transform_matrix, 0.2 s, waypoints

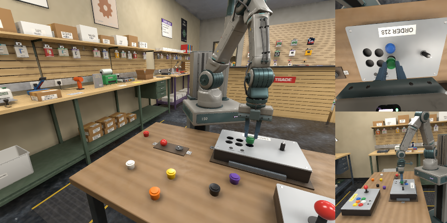R 425 35 109, 1 1 -100, 56 83 1, 23. Base. Camera 929 -352 391, -95 10 -31, 11 99 -2
matrix: -0.828 0.560 0.008 0.425 0.561 0.828 0.006 0.035 -0.003 0.009 -1.000 0.109; gripper: 0.023
base: 0.000 0.000 0.000

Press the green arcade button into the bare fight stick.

matrix: -0.828 0.561 0.009 0.426 0.561 0.828 0.006 0.036 -0.004 0.010 -1.000 0.096; gripper: 0.000
